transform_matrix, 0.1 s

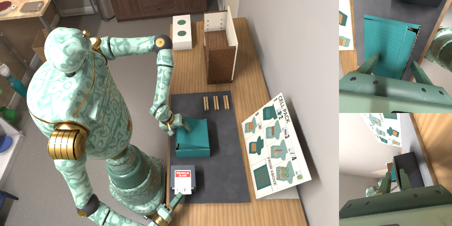R 386 -308 84, 62 78 -1, -2 0 -100, 24. L 394 2 136, 37 0 -93, -93 0 -37, 89. Base. Camera 471 -601 1158, -11 57 -81, 99 2 -12
right matrix: 0.784 -0.015 0.620 0.386 -0.621 0.003 0.784 -0.308 -0.014 -1.000 -0.007 0.084; gripper: 0.024
left matrix: 0.000 -0.929 0.371 0.394 -1.000 0.000 -0.001 0.002 0.001 -0.371 -0.929 0.136; gripper: 0.089
base: 0.000 0.000 0.000

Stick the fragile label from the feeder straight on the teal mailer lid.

right matrix: 0.784 -0.019 0.621 0.395 -0.621 0.000 0.784 -0.296 -0.014 -1.000 -0.012 0.084
left matrix: 0.000 -0.943 0.334 0.388 -1.000 -0.001 -0.003 0.002 0.003 -0.334 -0.943 0.135; gripper: 0.100
